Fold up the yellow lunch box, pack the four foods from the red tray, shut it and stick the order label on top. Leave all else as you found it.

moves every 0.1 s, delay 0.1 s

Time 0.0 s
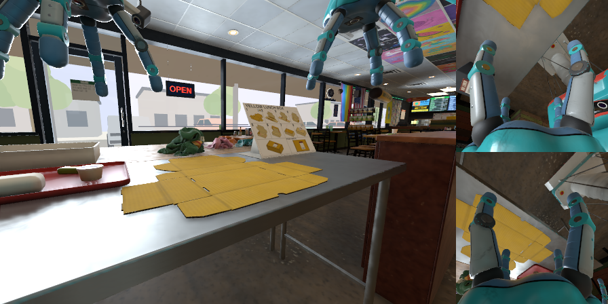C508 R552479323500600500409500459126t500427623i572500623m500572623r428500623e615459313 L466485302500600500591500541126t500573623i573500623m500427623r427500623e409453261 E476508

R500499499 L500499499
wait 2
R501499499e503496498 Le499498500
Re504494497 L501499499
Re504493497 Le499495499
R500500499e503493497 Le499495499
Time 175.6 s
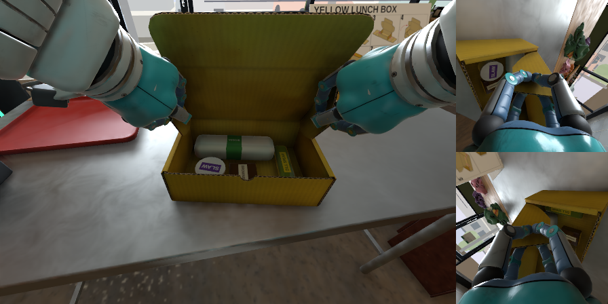C542 R542533311495569573415536461001t500493621i508500623m500508623r492500623e614485286 L484533313511569572419464547002t500507622i508500623m500492622r492500623e412473295 E500542

R498502507498499500500t500508495i479501486m501480487r519501488 L496501505 B495499482
R498502505498498500500i479501486m501480487r519501488 L496501503499499500500 B496498484
R497501504499498500500i479501486m501480487r519502488 L495501501499498500500 B497498489
R496501503499498500500i479502486m501480487r519502489 L494501499
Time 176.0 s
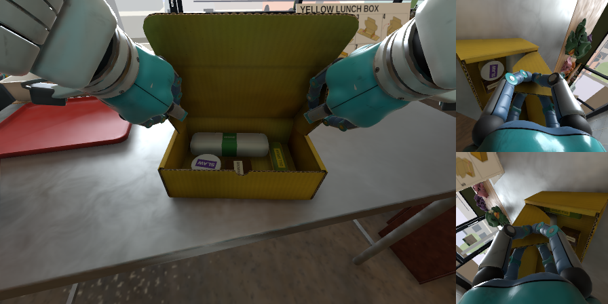C542 R540533314494569572416536458001t500493621i508500623m500508623r492500622e614484287 L482533314509569572418464544001t500507622i508500623m500492622r492500623e411473295 E500542

R496501502499498500500i479502486m501480487r519502489 L494500498499498500500
R496501502499498500500i479502486m501480487r519502489 L494500498
R496501502i479502486m501480487r518502489 L494500498t500490494i480501486r519501488
Ri479502486m501480487r518502488 L496501499499499500500
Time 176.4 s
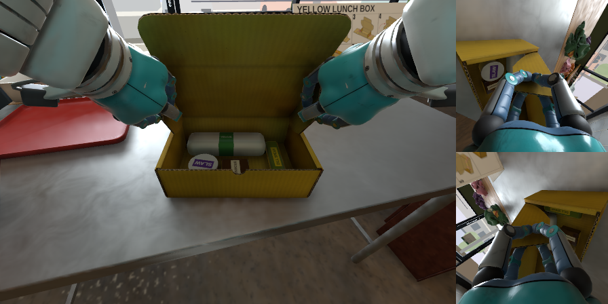C542 R538533315492569572417536457002t500493621i508500623m500508623r492500623e612484288 L480533314508569572417464543001t500507622i509500623m500492622r492500623e409473294 E500542

Ri479502486m501480487r519502489 L498501499
R500501500i479502486m501480487r518502489
Ri479502486m501480487r518502489 L498500499
Ri479502485m501480486r518502488
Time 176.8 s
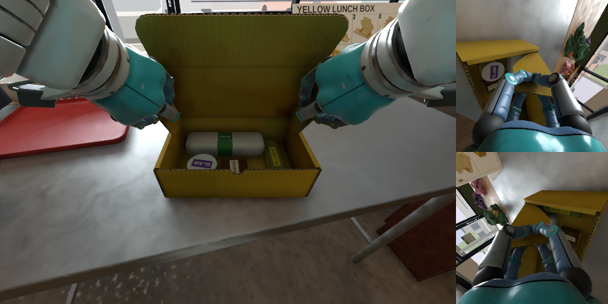C542 R538533315492569572417536457002t500493621i508500623m500508623r492500623e612484288 L479533314507569572417464543001t500507622i509500623m500492622r492500623e409473294 E500542

Ri479502485m501480486r518502488
R500499499500500500500i479502485m501480486r518502488 L500499499500500500500 B500500500
R500501498t500508496i479502486m501480487r518502489 L500501499501500500500i479501486r520501488
R502504497500499500500i479502486m501480487r518502489 L501506497502500500500e500513499
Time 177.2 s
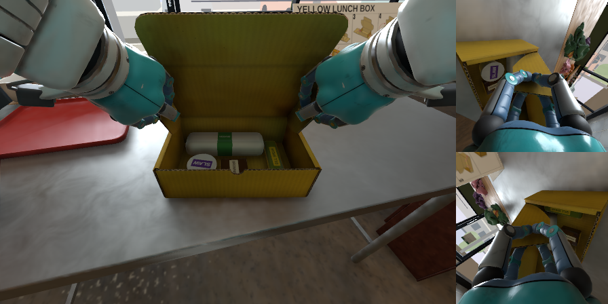C542 R538533315492569572417536457002t500493621i508500623m500508623r492500622e612484288 L479533314507568573418463543001t500507622i508500623m500492622r492500623e409474294 E500542

R502505497t500504498i489501494m501489494r510501495 L501507497502499499500e500519497
R502503498500500500500t500500499i499500500m500499500r501500500
Rt500498500i501500500m500501500r499500500 L500502500
Rt500497500i503500500m500503500r497500500
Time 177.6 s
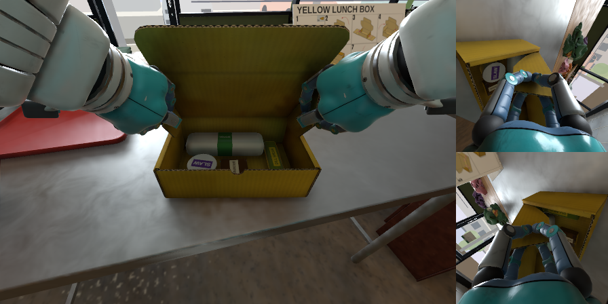C542 R538535314492568573418537456004t500492622i509500624m500509624r490500623e613486287 L480535313507567574417462541001t500507622i508500623m500492622r492500623e410478294 E500542

Rt500496500i504500499m500504499r496500499
Rt500491500i510500499m500510499r492500499
Rt500491501i510500500r491500500
Rt500494501i510500500m500507500
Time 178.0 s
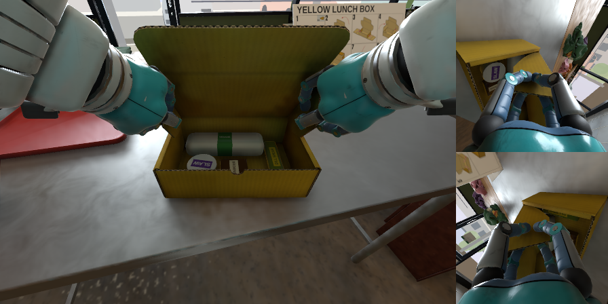C542 R538535314492569572418536457018t500484622i516500623m500516623r484500622e613486287 L480535313507567574417462541001t500507622i508500623m500492622r492500623e409478294 E500542

Rt500498501i507500500r497500501 Li479501485r519501488
hold
R501493496499497497500t500498501i504500500m500502501r499500501
R505483490497492492500m500501500r499500500
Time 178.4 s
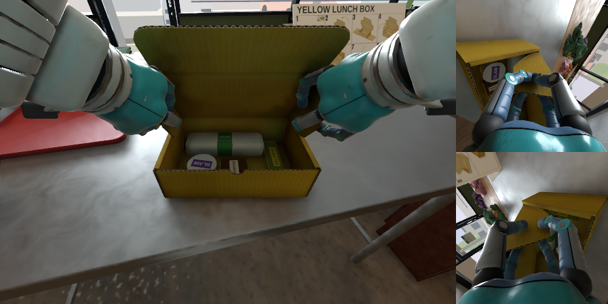C542 R539534313492569572419537455024t500482623i523500623m500519623r481500623e613485287 L480535313507567574417462541001t500507622i508500623m500492622r492500623e409478294 E500542

R507476486496487488500t500497500i501500500m500503500r497500500
R508473487496483487500t500498500i498500500m500502500r498500500
R500478489497482490500t500497500i499500500m500503500r497500500e511489495
R492486493499486495500t500498500i499500500e508542486
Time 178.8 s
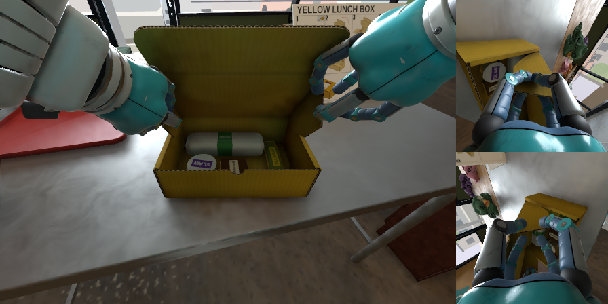C542 R540523308487575565441547434030t500478623i523500623m500522623r478500623e617475287 L480535313507567574417462541001t500507622i508500623m500492622r492500623e410478294 E500542

R498493499500493498500e506580473
R506495502500497499500e501581467
R505495502501497499500e492565470
R503495501501496499500e485555472
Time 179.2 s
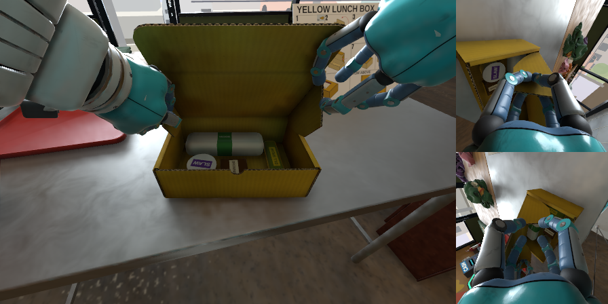C542 R541522308484575564447548430032t500477623i523500623m500523623r478500623e617505275 L480535313507567574417462541001t500507622i508500623m500492622r492500623e409478294 E500542

R502495501501496498500e482545476
R501495500501496498500e480537480
R501495500501496499500e479531482
R500495500500495499500e478528484
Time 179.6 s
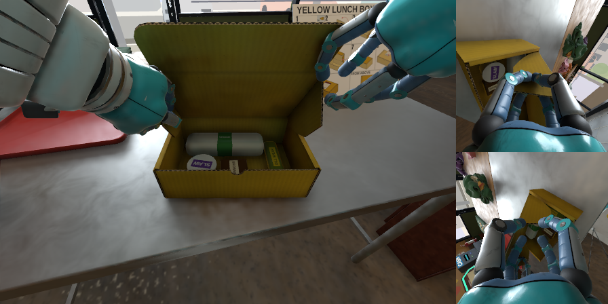C542 R542520308482575563452549427032t500477623i523500623m500523623r478500623e609523266 L480535313507567574417462541001t500507622i508500623m500492622r492500623e410478294 E500542

R500495500500495499500e477524486
R500495500501496499500e476521487
R501495500501496498500e478517488
R501494500500495498500e479513491
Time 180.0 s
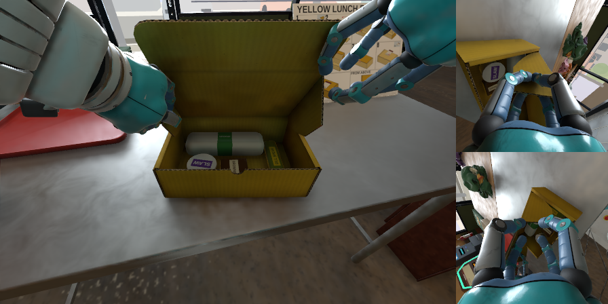C542 R542518308479576562460551424032t500477623i523500623m500523623r478500623e599532260 L480534313507567574417462541001t500507622i508500623m500492622r492500623e410478294 E500542

R500492501501492498500t500499500i501500500m500501500r498500500e480511493
R501485501503481496500e486505499
R502475500505469493500t500498500i502500500m500502500r496500500e497496508 Lt500491495i478501485r519501489
R503471499508464493500e504491512
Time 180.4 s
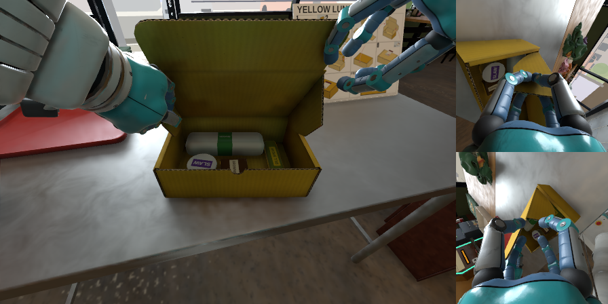C542 R542513308467575557485555418034t500476623i524500623m500524623r476500623e594534260 L480534313507567574417462541001t500507622i508500623m500492622r492500623e410478294 E500542

R502472498511464494500t500498500i502500500m500503500r495500500e524483513
R497474497513466495500t500498500m500502500e542474513
R489478498514468496500t500498500i502500500m500503500r496500500e543471511
R476485497514471498500t500498500r498500500e520482509
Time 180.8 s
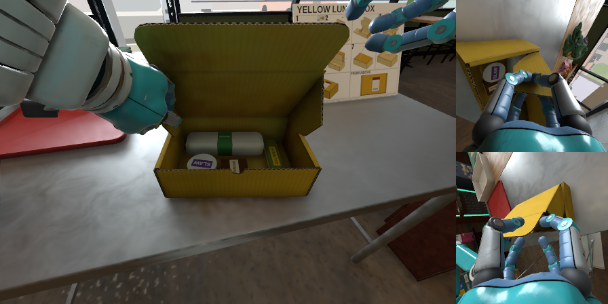C542 R540502307445569547530569434039t500474623i526500623m500526623r472500623e607524266 L480535313507567574417462541002t500507622i508500623m500492622r492500623e409478294 E500542

R464490497514474499500t500498500i503500500m500502500
R455494497515476500500t500498500i502500500
R455497497515479500500m500501500
R472498498509488500500
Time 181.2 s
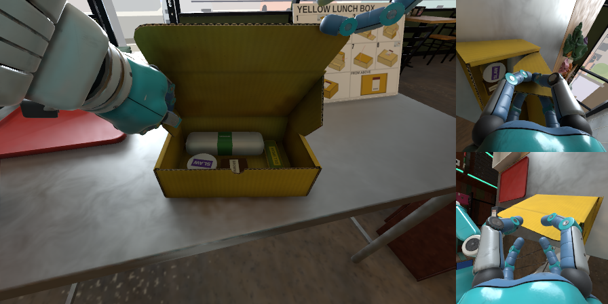C542 R521499305430560538551580467043t500472623i528500623m500528623r471500623e603522270 L480535313507567574417462541001t500507622i508500623m500492622r492500623e410478294 E500542

hold
Li478501484m500518488r519501488
hold
hold
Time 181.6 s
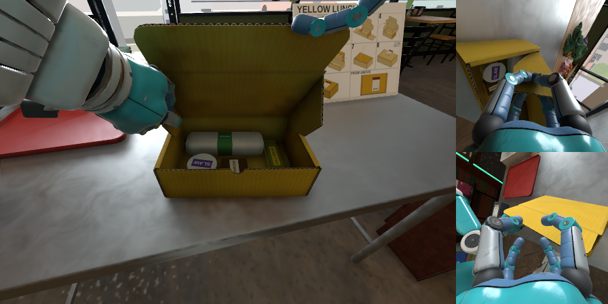C542 R520498305429560538551580469044t500471623i528500623m500528623r471500623e602522271 L480535313507567574417462541001t500507622i508500623m500492622r492500623e410478294 E500542

hold
R500500500
R499500501
hold
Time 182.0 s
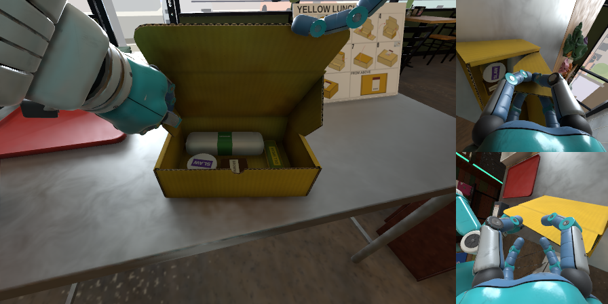C542 R520499305429560538551580468044t500471623i528500623m500528623r471500623e602522271 L480535313507567574417462541001t500507622i508500623m500492622r492500623e410478294 E500542

hold
R499501500t500501500m500499500
R494506503t500502499i498500499m500498499r502500499
R487511506t500506498i492500498m500492498r508500498
R484513507t500509497i487500496m500487496r513500496
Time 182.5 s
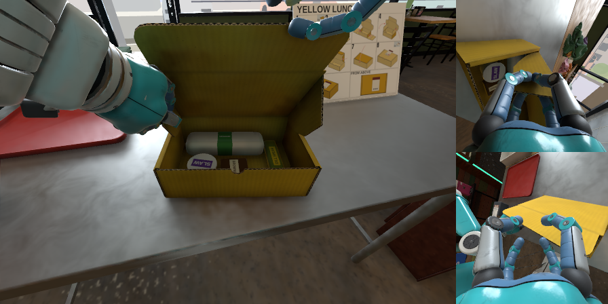C542 R518501306429560538551580468042t500473623i528500623m500527623r472500623e600523270 L480534313507567574417462541001t500507622i508500623m500492622r492500623e409478294 E500542

R486513506t500510496i485500494m500484494r515500494
R491508504
Rt500507498i491500497m500490496r509500497
hold
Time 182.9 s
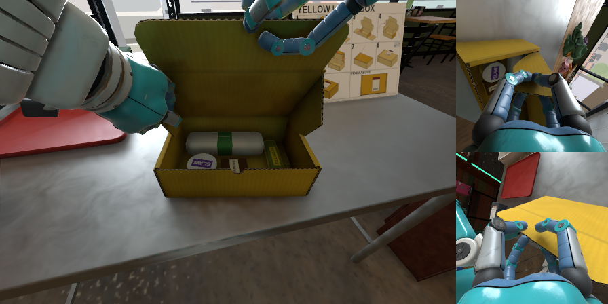C542 R513506308429560538551580468017t500484619i512500617m500514618r486500617e598525270 L480534313507567574417462541001t500507622i508500623m500492622r492500623e410478294 E500542

Rt500501502i500500502m500498501r501500502
Rt500501501i499500501m500497500r502500500
Rt500501500i499500500m500496499r503500499 Lt500492495i478501483r519501488
Rt500505498i494500498m500492497r507500497
Rm500492497r507500498
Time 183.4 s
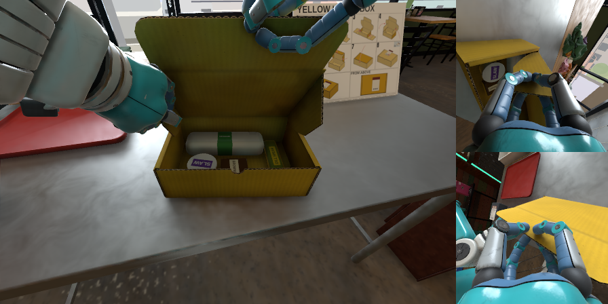C542 R513505308429560538551580468011t500487619i509500618m500512618r489500618e598525270 L480534313507566574417462541002t500507622i508500623m500492622r492500623e409478294 E500542

Rt500504499 Lt500492496i478501484r519501489
Ri496500499m500493498
Rm500493497r505500498
Ri495500498 Li477501483r519501488
Li477501483r519501488
Li477501483r519501488
Li477501483r519501488
Li477501483r519501488
Lt500494497i482501489m500514492r515501492
Lt500498499i494500497m500505498r505500498
Lt500501500i501500500m500499500r499500500
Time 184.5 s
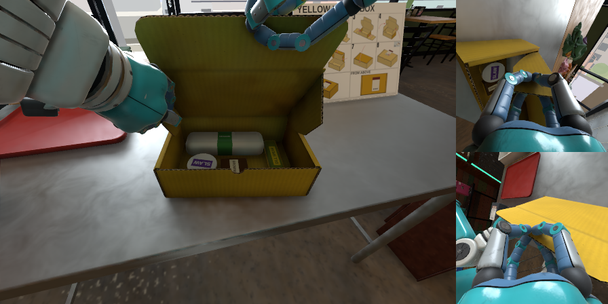C542 R513505308429560538551580468007t500490619i508500618m500510619r491500618e598525270 L480534313507566574417462541002t500507622i508500623m500492623r492500623e409478294 E500542

Lt500502500i502500500m500498500r498500500
Lt500503500i504500500m500497500r497500500
Lt500504500i505500500m500496500r496500500
Lt500509500i510500500m500491500r492500499
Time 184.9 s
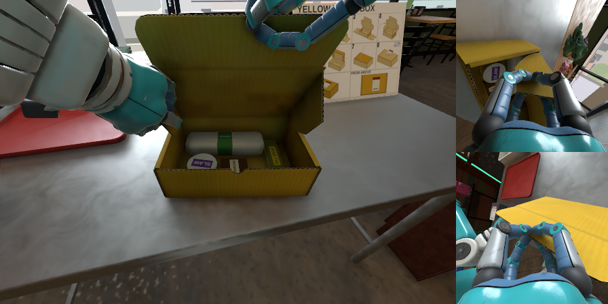C542 R513505308429560538551580468006t500490619i508500618m500509619r491500618e598524270 L480535313507567574417463541008t500511623i512500623m500489623r488500624e409478294 E500542

Li510500500m500492500r492500499
Li509500500r495500499
Ri495500497 Li507500500r498500500
L500497498500501501500t500502500i506500500m500498500r498500500
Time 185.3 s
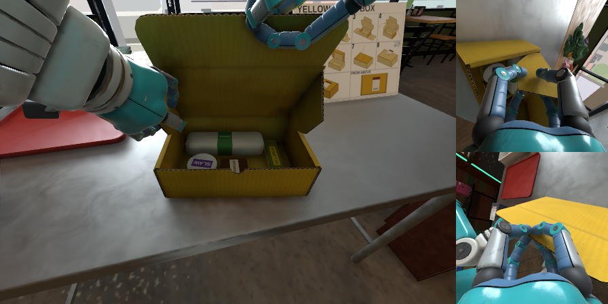C542 R513505308429560538551580468006t500490619i508500618m500509619r491500618e598524270 L480535313507567574417463541023t500519623i522500623m500482623r482500623e409478294 E500542

L497488493499505506500e496497499
L494479487499510511500t500503500i503500500m500497500r497500500e493491499
L492476487498514514500i499500500
L492477490497518517500t500503500m500497500r497500500
